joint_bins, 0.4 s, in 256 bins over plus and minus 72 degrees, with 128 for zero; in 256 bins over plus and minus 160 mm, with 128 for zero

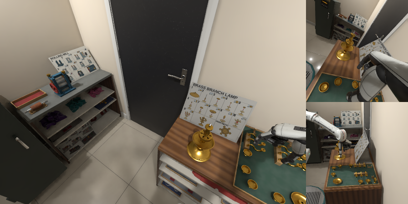R joints 26 30 88 10 93 -137, 590 -109 985, -9 5 -99, 30 95 2, 66, tips 21 6 176, 22 126 178, 9 62 105, -14 57 94, -31 55 85. Torso joints 517. Base. Camera 13 200 1591, 63 40 -67, 53 -85 0

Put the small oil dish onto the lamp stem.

145 134 126 128 128 127 124 128 128 128 128 128 128 128 128 128 128 128 128 128 128 128 128 128 128 128
